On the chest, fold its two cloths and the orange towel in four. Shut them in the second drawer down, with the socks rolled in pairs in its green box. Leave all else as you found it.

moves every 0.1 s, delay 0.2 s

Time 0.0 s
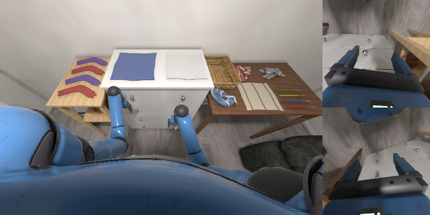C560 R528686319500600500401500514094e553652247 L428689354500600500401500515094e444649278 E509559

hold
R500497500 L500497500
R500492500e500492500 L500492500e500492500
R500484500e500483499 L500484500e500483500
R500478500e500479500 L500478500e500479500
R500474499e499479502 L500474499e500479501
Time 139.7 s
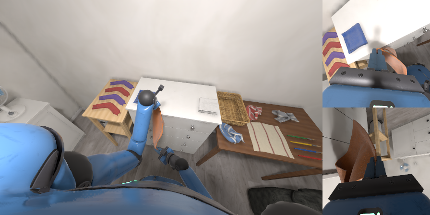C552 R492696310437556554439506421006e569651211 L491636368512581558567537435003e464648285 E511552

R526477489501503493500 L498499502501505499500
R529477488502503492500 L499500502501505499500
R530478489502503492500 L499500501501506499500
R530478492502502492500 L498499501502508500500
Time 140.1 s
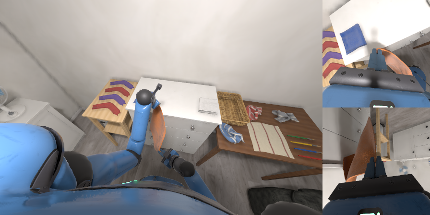C552 R502684303444561556439514422006e575647200 L491636369517580557567533434003e462648285 E511552

R529479497504501491500 L498499501504511502500
R530481503505501490500 L497499500505513503500
R532482509505501489500 L497498499505515503500
R532482513505501489500 L497498499505515503500
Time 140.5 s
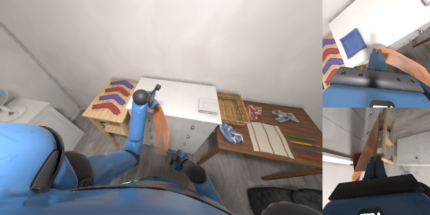C552 R515675301454565560439526425006e573643192 L490636370524578558557537426003e460649284 E511552

R532481517505501490500 L497498499505515504500
R532481519505500490500 L497498499505515504500
R530482519505500489500 L497498498505514503500
R527482519504500489500 L497499498505513503500
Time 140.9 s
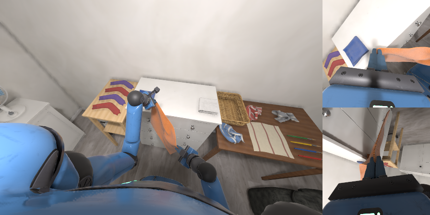C552 R528667306463567564443539427006e565644191 L489635369532575557539545420003e458650283 E511552

R526481520503500489500 L497499498505512502500
R527481521503499488500 L497498498505512501500
R526482522502499488500 L496498498506511501500
R525482523502499488500 L496498498506511501500
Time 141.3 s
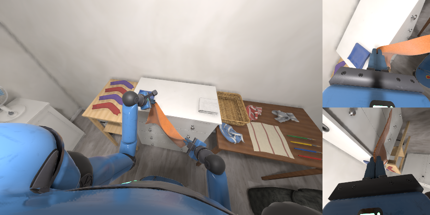C552 R542658315475568569453553430006e556650203 L488635368542572556518553417003e455651281 E511552

R524481524502499488500 L496499497505511501500
R521481525502499489500 L496499498505510501500
R519480526502499489500 L496498498505510500500
R517480526501499490500 L496498498505509500500
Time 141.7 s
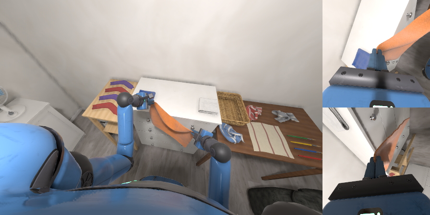C552 R551651324485570570463562431006e555653216 L486634367549569554505559420003e453651280 E511552

R516480527501498491500 L495498499505508500500
R515480527501498492500 L496498499504508499500
R514480527500498492500 L496498499504508499500
R512480526500498493500 L496498499504507499500
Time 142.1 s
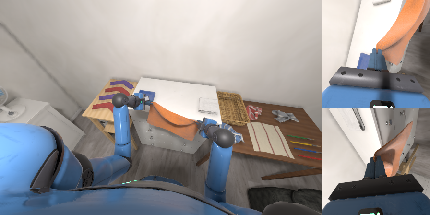C552 R560641338494570571476569431006e557655240 L484633367557564552493566425003e450651279 E511552

R510483522500498494500 L497498499503506499500
R507487515500499496500 L498498499503504500500
R504493507501500498500 L499499499502502500500
R501497502501500499500
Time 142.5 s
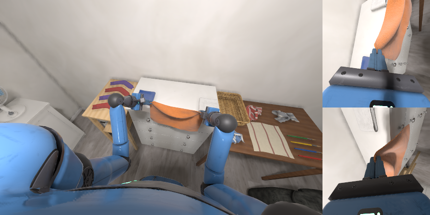C552 R565634347499570571485570430006e559653253 L483633366563561549488570429003e449651279 E511552

hold
hold
hold
R500500500
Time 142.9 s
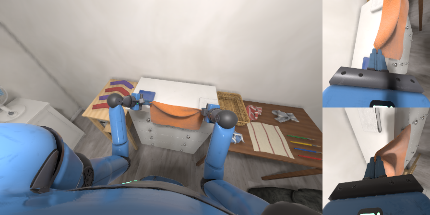C552 R565632350500570571486571431006e559652256 L482632366564560549487571431003e449651279 E511552

hold
hold
hold
hold
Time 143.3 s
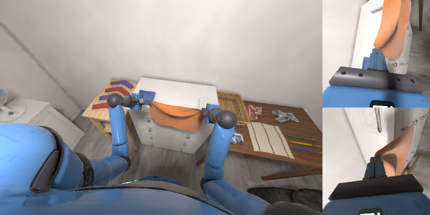C552 R565632350500570571486571431006e559652256 L482633366564560549487571431003e449651279 E511552

hold
hold
hold
hold
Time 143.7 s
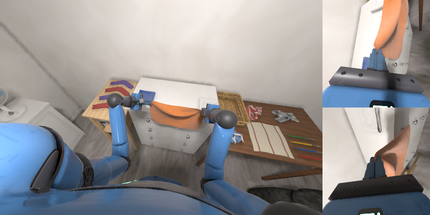C552 R565632350500570571486571431006e559652256 L482632366564560549487571431003e449651279 E511552

hold
hold
hold
hold
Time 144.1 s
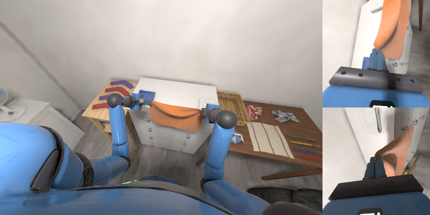C552 R565632350500570571486571431006e559652256 L482632366564560549487571431003e449651279 E511552

hold
hold
hold
hold
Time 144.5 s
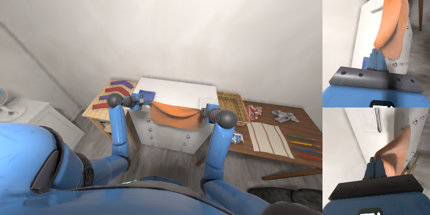C552 R565632350500570571486571431006e559652256 L482632366564560549487571431003e449651279 E511552

hold
hold
hold
hold
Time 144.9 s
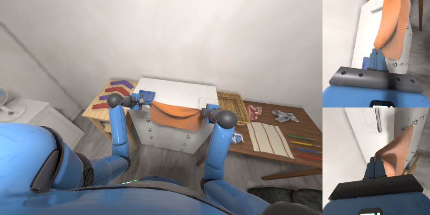C552 R565632350500570571486571431006e559652256 L482632366564560549487571431003e449651279 E511552

hold
hold
hold
hold
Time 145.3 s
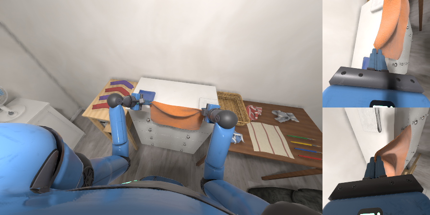C552 R565632350500570571486571431006e559652256 L482632366564560549487571431003e449651279 E511552

hold
L500498500
R500494500e500494500 L500493500e500494501
R500486500e500486500 L500486499e500486500
R500480499e500481500 L500481499e500481500
R500481499e500480499 L500482499e500480499
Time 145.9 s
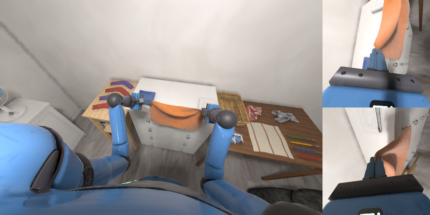C552 R565632350500570571486571431006e559653256 L482632366564560549487571431003e449652279 E511552

R500486499e500485499 L500486499e500485499
R500494500e500493499 Le500493499
R500499500
hold
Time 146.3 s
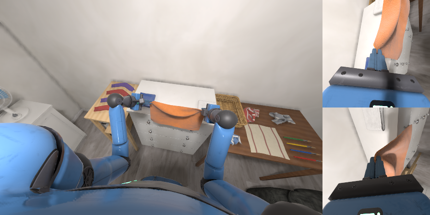C552 R565632350500570571486571431006e559652256 L482632366563560549487571431003e449652279 E511552

hold
hold
hold
hold
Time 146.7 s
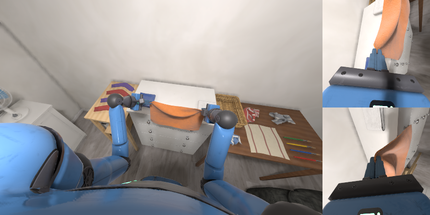C552 R565633349500570571486571431006e559652256 L482633366564560549487571431003e449651278 E511552

R501494501502500499500 L499493502502501499500
R502487503504501498500 L498487504504502498500
R503481505506502497500 L498481506506504496500
R504477507509502497500 L497476507508505495500
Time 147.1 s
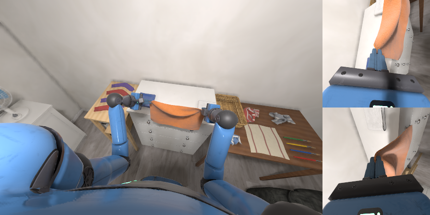C552 R566631350501569573487572432006e559652256 L482631367565558549487572432003e449651279 E511552

R504474507510502496500 L497474508509505494500
R504474506509502496500 L497475507509504494500
R503479505507502497500 L497479505508504496500
R503485503506502498500 L498485504506503497500
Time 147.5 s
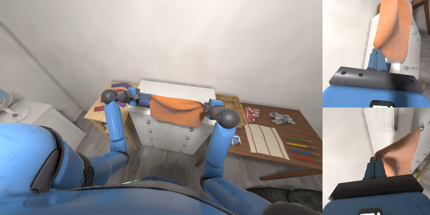C552 R567620353507559581489581442005e559651259 L481620370572547551488581442003e447650284 E511552

R501492501 L500492502
R501497500
L500499500
R500500500
